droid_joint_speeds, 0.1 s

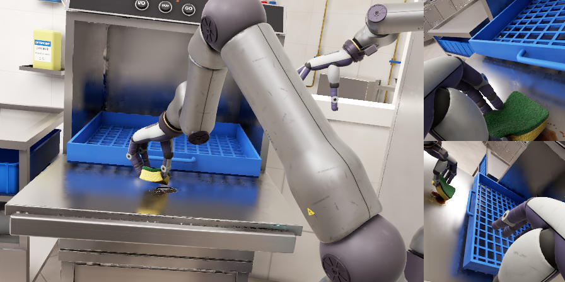R joints -15 -2 106 -2 40 -25, 442 -219 268, 11 7 -99, 82 56 13, 106, tips 16 -12 136, 28 115 137, 5 116 138, -18 116 134. L joints -7 32 116 -117 27 132, 615 159 67, 15 -16 -98, -94 -34 -8, 39, tips 17 -19 137, 25 -76 138, 6 -73 139, -13 -68 135. Camera -219 730 405, 72 -65 -24, -65 -75 11

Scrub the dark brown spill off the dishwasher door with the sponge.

[0.01, 0.00, 0.00, 0.01, 0.00, -0.01, 0.00, 0.000, 0.000, 0.000, 0.000, 0.000, 0.000, 0.000, 0.000, 0.000, 0.000, 0.000, 0.000, -0.03, -0.03, 0.07, -0.02, -0.07, -0.04, 0.77, 0.000, 0.000, 0.000, 0.000, 0.000, 0.000, 0.000, 0.000, 0.000, 0.000, 0.000, 0.000]
